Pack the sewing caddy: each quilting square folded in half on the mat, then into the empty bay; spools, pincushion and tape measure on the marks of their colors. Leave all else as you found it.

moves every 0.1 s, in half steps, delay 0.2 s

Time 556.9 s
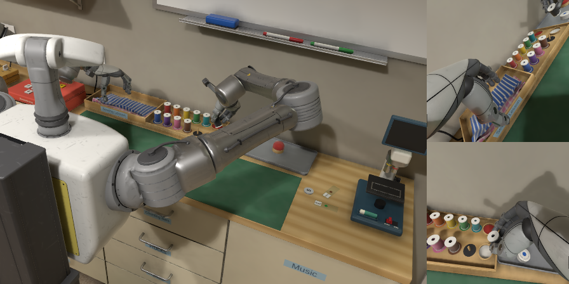C534 R515686566458588524557505582022t515531634i525569635m507570636r489564631e562614460 L418683593511599509423514438077t511496634i525403635m506402635r488402631e323600532

R481502497514490523500t501512497
R481502499514490523500t501512497
R482502501514488523500t501512497
R480504503514488523500t501512497
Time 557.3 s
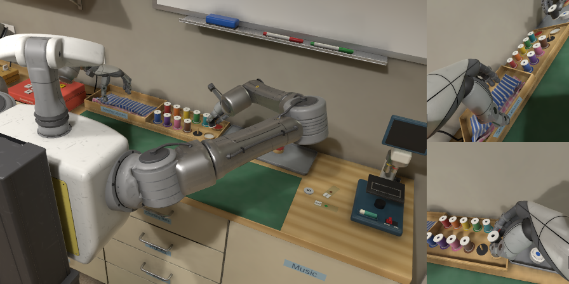C534 R510686566441575529548504588022t515531634i525569635m507570636r489564631e566621456 L418683593511599509423514438077t511496634i525403635m506402635r488402631e323600532

R479504507515490525500t501512497
R476510512516490523500t501512497
R473520517516490521500t501512497
R476526521513494519500t501512497
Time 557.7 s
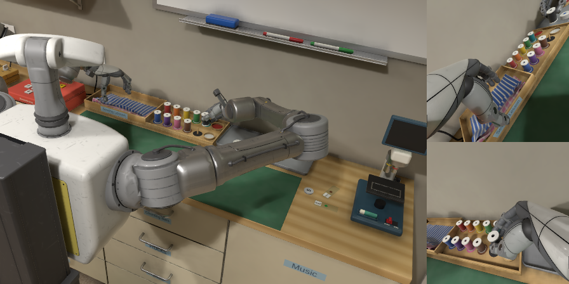C534 R504687569427562530540502592022t515531634i525569635m507570636r489564631e568635454 L418683593511599509423514438077t511496634i525403635m506402635r488402631e323600532

R480526518508496516500t501512497
R484518510507496511500t501512497
Rt501512497
Rt501510497i499493498
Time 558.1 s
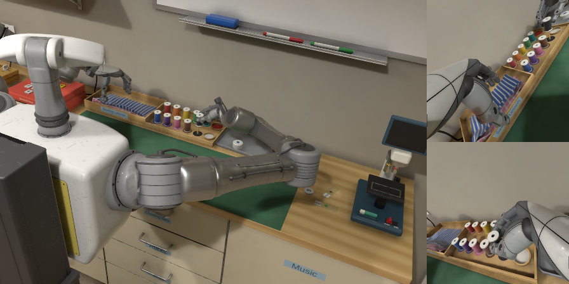C534 R501691572421553531537501593022t515531634i525569635m507570636r489564631e566655454 L419683593511599509423514438077t511496634i525403635m506402635r488402631e323600532

R498498499t500508498i499494498m500496498
Rt500508498
Rt500508499
R499500498498502499500t501509498m500497499
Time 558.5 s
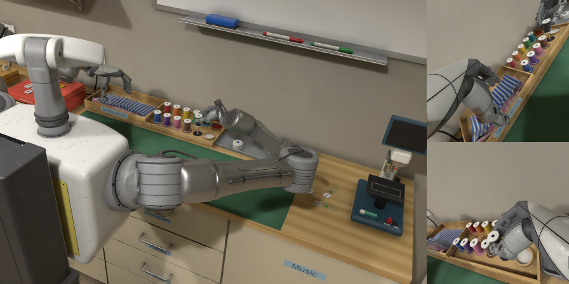C534 R500691573421553531537500593023t515530634i525569635m507570635r489564631e565656454 L419683593511599509423514438077t511496634i525403635m506402635r488402631e323600532

R499500498495500497500
R498496499t501510497
R498500499496500499500t501509498i499495499
R498504501496500499500t501509498
